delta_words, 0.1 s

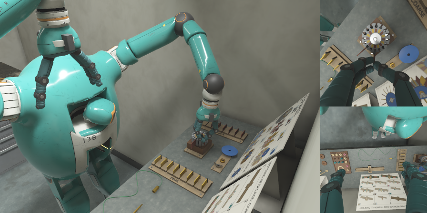R -217 224 493, 1 100 0, 61 -1 79, 126, tips 0 -75 146, 12 74 147, -12 74 147. L 165 557 742, -7 100 1, 99 7 11, 0, tips 0 7 144, 12 -6 146, -12 -6 146. Base. Camera 660, -1 48 87, 100 2 0

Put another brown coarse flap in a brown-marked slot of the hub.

R right 0 L down 5t500471481i500525486m500525486 B500500500
